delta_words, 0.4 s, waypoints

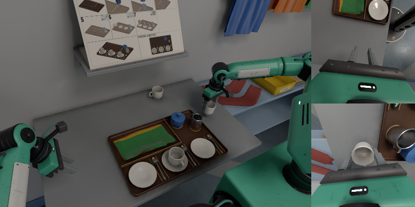R 331 700 810, 0 100 0, -78 0 -62, 62. L -229 618 381, 43 87 23, 47 1 -88, 30. Base. Camera 774, 5 65 75, 100 -8 0

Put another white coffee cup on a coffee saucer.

R right 22 up 12 near 34 ccw 28 close 4 L right 0 B500500500
